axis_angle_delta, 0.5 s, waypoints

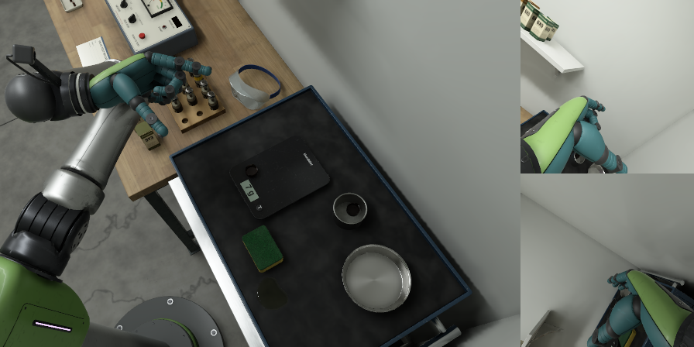R 378 75 1261, -7 99 8, 99 8 -8, 96, tips 15 -12 123, 21 106 124, 4 106 125, -13 107 122, -28 104 102. L 287 429 1462, 98 -15 -16, -16 -99 -2, 71, tips 15 12 123, 15 -105 124, 6 -43 76, -10 -40 69, -21 -38 62. Camera 556 138 1949, -22 39 -89, 93 35 -8

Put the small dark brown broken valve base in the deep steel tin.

left position: -0.2 1.0 -4.0; rotation: 0.76 0.43 -0.48 14.2; gripper: 3.9; thumb: 0.0 -2.2 0.1; index: 0.0 2.4 0.1; middle: 0.0 0.0 -0.1; ring: 0.0 -0.1 -0.3; little: 0.0 0.0 -0.2
